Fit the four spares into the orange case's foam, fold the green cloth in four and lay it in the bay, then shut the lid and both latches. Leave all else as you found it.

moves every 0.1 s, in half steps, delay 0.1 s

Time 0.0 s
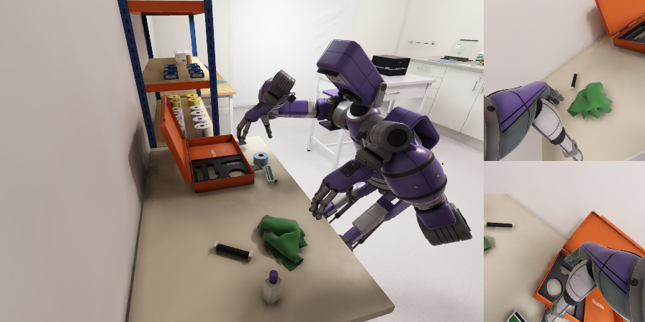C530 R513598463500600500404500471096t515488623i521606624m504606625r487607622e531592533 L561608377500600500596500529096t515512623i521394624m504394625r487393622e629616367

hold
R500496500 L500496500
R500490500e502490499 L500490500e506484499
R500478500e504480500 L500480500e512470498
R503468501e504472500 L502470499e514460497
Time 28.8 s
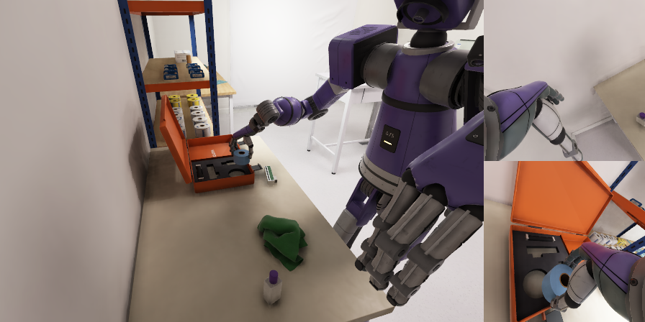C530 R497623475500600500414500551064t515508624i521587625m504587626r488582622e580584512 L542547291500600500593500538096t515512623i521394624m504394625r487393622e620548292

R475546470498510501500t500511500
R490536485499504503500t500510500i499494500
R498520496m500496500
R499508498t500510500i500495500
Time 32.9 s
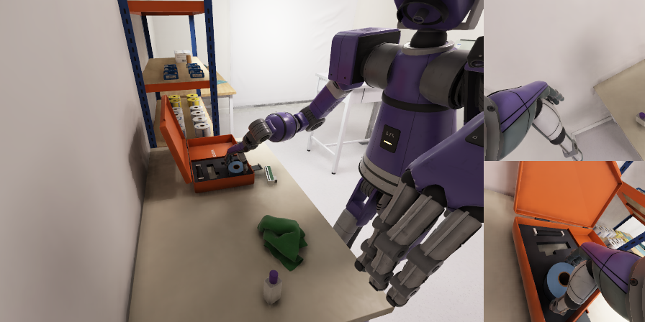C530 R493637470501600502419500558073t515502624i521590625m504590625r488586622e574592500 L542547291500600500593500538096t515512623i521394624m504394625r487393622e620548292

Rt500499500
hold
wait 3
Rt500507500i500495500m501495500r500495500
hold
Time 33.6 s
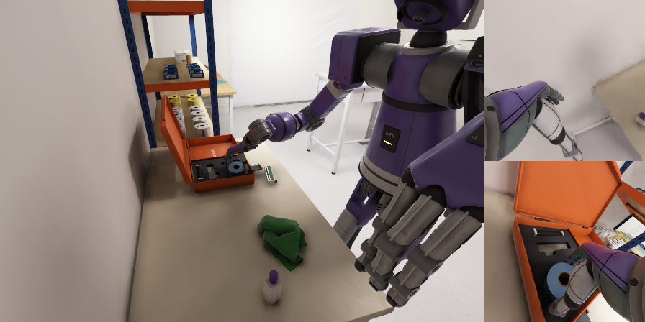C530 R493637470501600502419500558080t515499624i521594625m503594625r488594622e574592500 L542547291500600500593500538096t515512623i521394624m504394625r487393622e620548292

Rt500506500i500495500m500495500
Rt500505500i500495500m500495500r500495500
Rt500503500i500499500m499500500r500494500
Rt500508500i500497500m500499500
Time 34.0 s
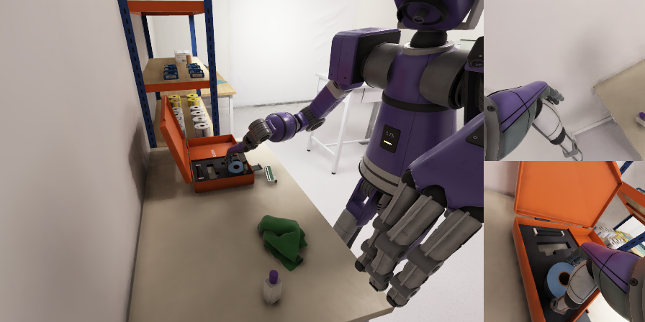C530 R493637470501600502419500558067t515505624i521587625m504587625r488587622e574592500 L542547291500600500593500538096t515512623i521394624m504394625r487393622e620548292

Rt500514500i500494500m500498500
Rt500519499i500491500m500496500
R498500501t500517499
Rt501518499i499490500m500495500r500497500
Rt501516499i499491500
Rt501515499
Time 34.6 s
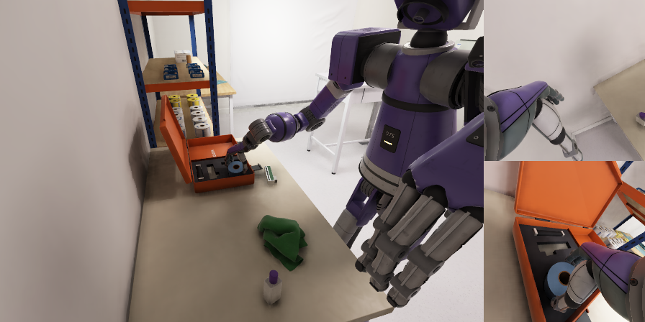C530 R493637470501600502419500558064t515508624i521586625m504587625r488582622e574592500 L542547291500600500593500538096t515512623i521394624m504394625r487393622e620548292

Rt500514500i500493500m500496500
Rt500513500m500497500
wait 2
R499500498t500516499i500492500
Rm501496499
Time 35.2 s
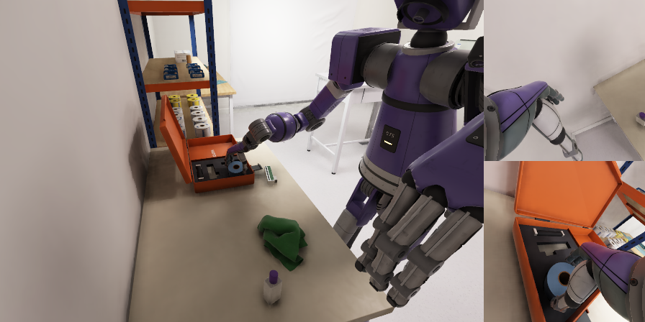C530 R493637470501600502419500558065t515507625i521586625m503586626r488581622e574592500 L542547291500600500593500538096t515512623i521394624m504394625r487393622e620548292

R498500496497500499500
R498500496496500500500t501515499
R500502500491500500500
R500504504487500500500
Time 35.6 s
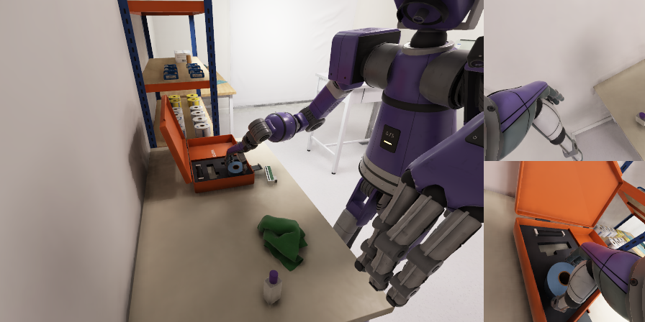C530 R493637469501600501419501558064t515508624i521587625m504587625r488581622e574592500 L542547291500600500593500538096t515512623i521394624m504394625r487393622e620548292

R501504506485498501500
R501504506487500500500t501513500i499492500e511492517
R500504504491500500500
R499502503494500501500
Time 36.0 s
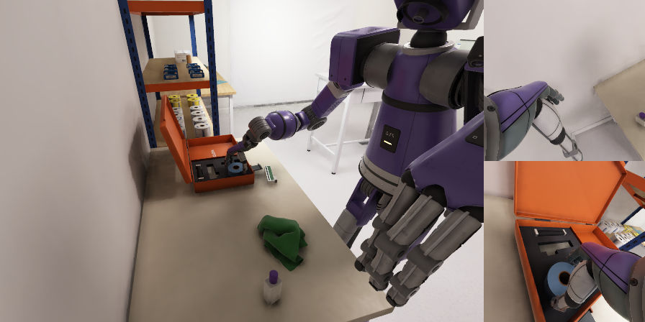C530 R493638470501600491418506557064t515508624i521587625m504587625r488581622e576592502 L542547291500600500593500538096t515512623i521394624m504394625r487393622e620548292

Rt501514499
Rt501517499i500490500
Rt501518499m500495500
hold
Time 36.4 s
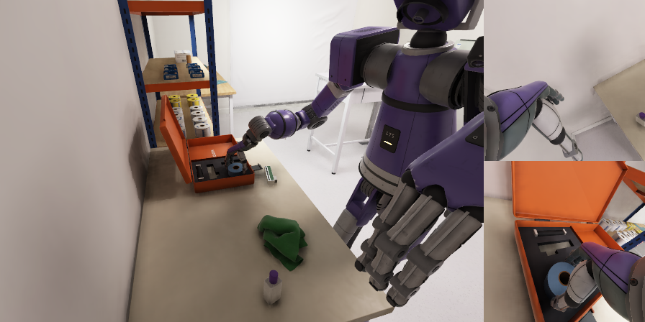C530 R493638470501599488418507557064t516508625i521587625m504587625r488581622e577591503 L542547291500600500593500538096t515512623i521394624m504394625r487393622e620548292

Rt501513499i499492500m500496500
Rt500504500i500497500m500499500
Rt500499500i500501500m500501500r500501500
Rt500499500r500502500
Rt500498500i500502500m500502500r500503500
Rt500498500i500502500m500503500r500503500
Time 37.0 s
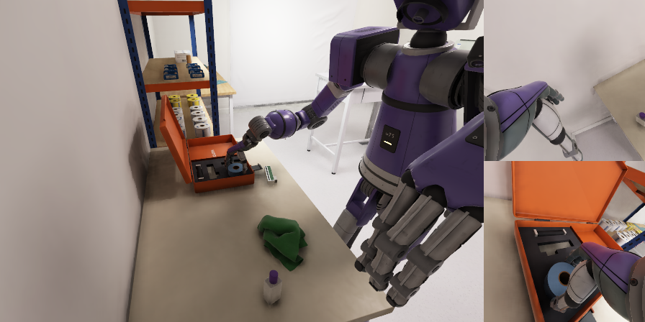C530 R493638470501599488418507557067t516506625i521588626m504588625r488582622e577591503 L542547291500600500593500538096t515512623i521394624m504394625r487393622e620548292

Rt500494500i500506500m500507500r500507500
Rt500493500m500509500r500512500
Rm500508500
Rm500506500
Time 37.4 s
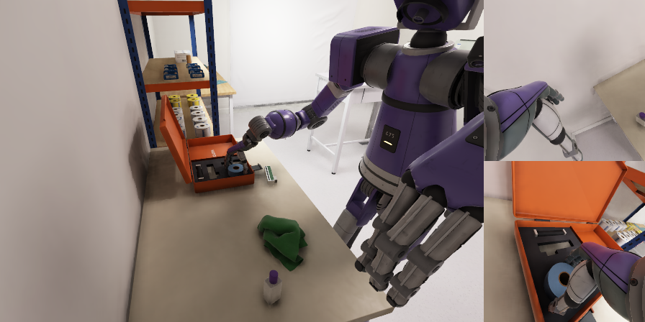C530 R493638470501599488418507557080t515500625i521594626m504595625r488593622e577591503 L542547291500600500593500538096t515512623i521394624m504394625r487393622e620548292

hold
hold
Rm500501500
hold
Rm500499500
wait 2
R496474502m500498500
R494446505500498500500
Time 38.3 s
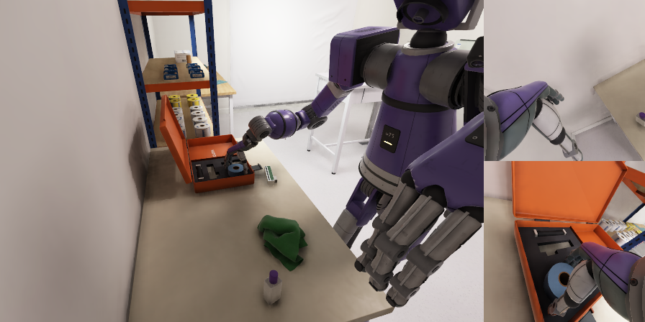C530 R493637470501599489418507557083t515498625i521595626m504598625r488596622e577591503 L542547291500600500593500538096t515512623i521394624m504394625r487393622e620548292

R490430516501490502500m500498500
R494436528503482501500
R503452541504474500500
R514470544504468500500
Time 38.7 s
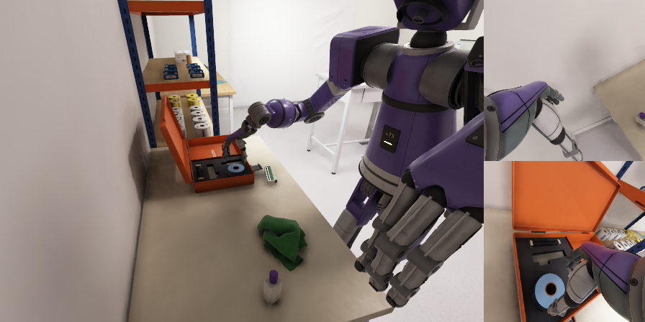C530 R492624474501599490413506550082t515498625i521595626m504596625r488596622e575586508 L542547291500600500593500538096t515512623i521394624m504394625r487393622e620548292

R534482530505466502500
R552488513506464503500
R569494493505466502500
R579496483505466502500
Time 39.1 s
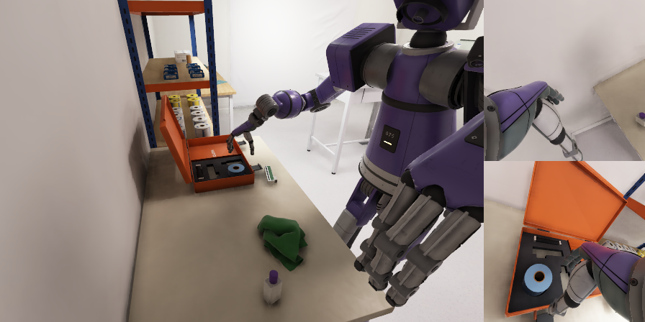C530 R500621480501600495404503527082t515498625i521595626m504595625r488596622e584578519 L542547291500600500593500538096t515512623i521394624m504394625r487393622e620548292

R590498473505466502500e576470524
R595502471505466502500
R591512471503470501500
R580522476503476501500
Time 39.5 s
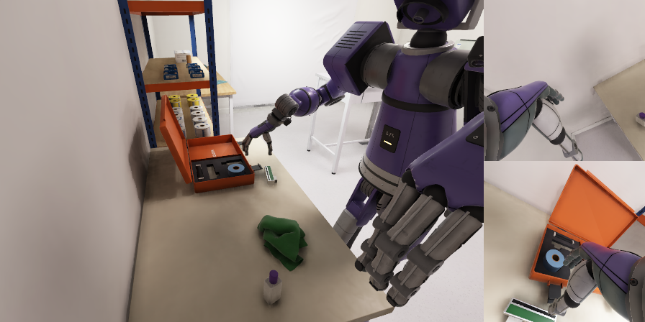C530 R519620475500600499400500503082t515498625i521595626m504595625r488596622e599572523 L542547291500600500593500538096t515512623i521394624m504394625r487393622e620548292

R556530486502486499500
R529532496
R512522501
R504508500500500500500
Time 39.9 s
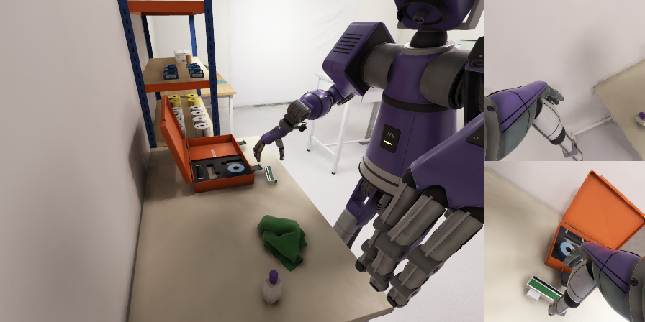C530 R529626472500600500400500494082t515498625i521595626m504595625r488596622e611570522 L542547291500600500593500538096t515512623i521394624m504394625r487393622e620548292

hold
R500500500
Ri500501500
Rt500499500i500502500m500501500r500499500
Rt500496500i501506500m501503500r500482497
Rt500492499i502508499m502507500r501454481
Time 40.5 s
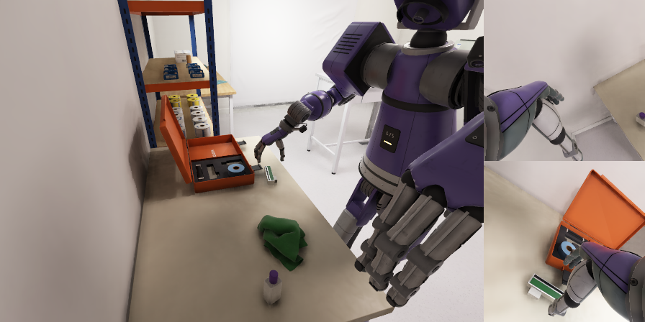C530 R529627472500600500400500494083t515498625i521596626m504596625r488596622e612570522 L542547291500600500593500538096t515512623i521394624m504394625r487393622e620548292

Rt500491498i502508499m502509500r502448456
Rm501508500r502467451
Rr502489469
Rt500499500r501499489
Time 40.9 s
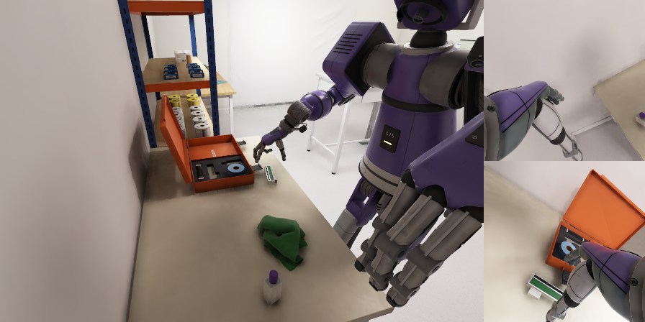C530 R529627472500600500400500494096t515490623i523605624m506604625r489543590e612570522 L542547291500600500593500538096t515512623i521394624m504394625r487393622e620548292

Rr500500495
Rr500501496
hold
R500504500t500504501i500494501m500496500
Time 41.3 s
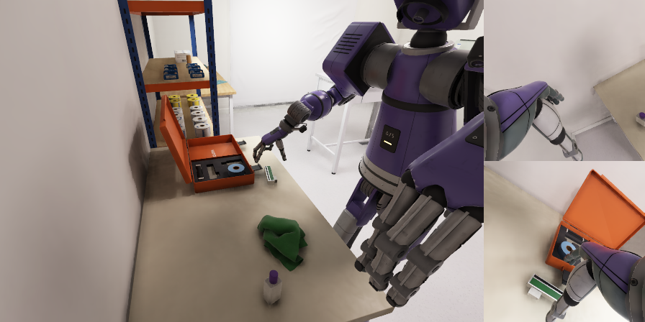C530 R529627472500600500400500494096t515488623i524606624m506607625r490540567e612570522 L542547291500600500593500538096t515512623i521394624m504394625r487393622e620548292

R498512501t500509501i500488501m500490500
R498522501t500511501i500486501m500488500
R498532501t500513500i500488500m500488500
R500538500t500512500i500489500m500488500
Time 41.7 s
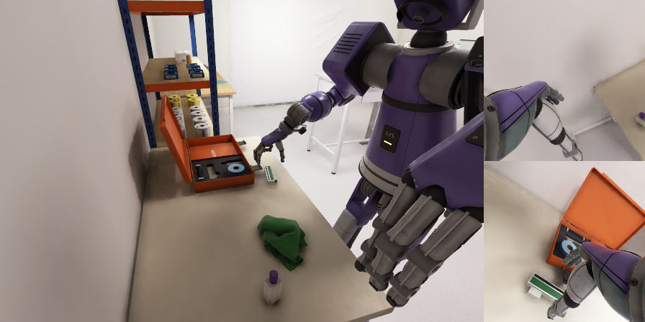C530 R529628472500600500400500494089t515494624i524596626m506600625r490540566e612571521 L542547291500600500593500538096t515512623i521394624m504394625r487393622e620548292

R500540500t500513500i500490500m500488500
R500540500500502500500t500507500i500496500m500494500e504514491
R500540500t500505500i500497500m500495500
R500536500t500503500m500498500
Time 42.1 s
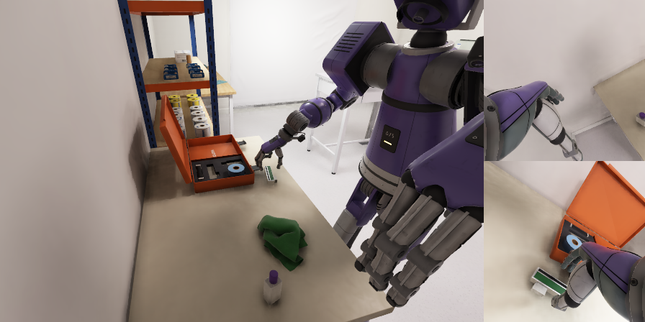C530 R529636472500600500400500494059t515510624i524582626m506584625r490540566e612575519 L542547291500600500593500538096t515512623i521394624m504394625r487393622e620548292

R500528500t500499500i500499500m500499500
R500520500t500502500i500499500m500499500
R500510500t500508499i500495499m500495499r500500498
Rt500501500i500499500m501499500r499500500
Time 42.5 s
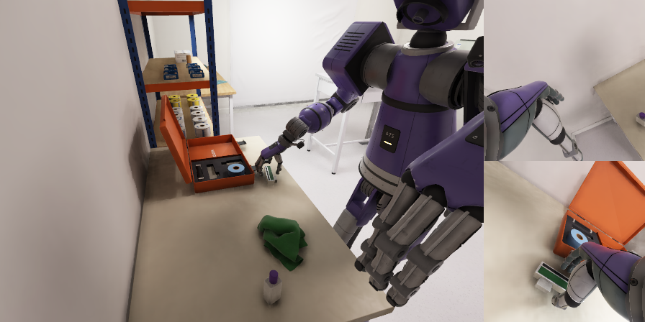C530 R529643472500600500400500495055t515512624i523581626m506582625r490540566e613577517 L542547291500600500593500538096t515512623i521394624m504394625r487393622e620548292

Ri500501500m501500500
Rr500500501
hold
hold
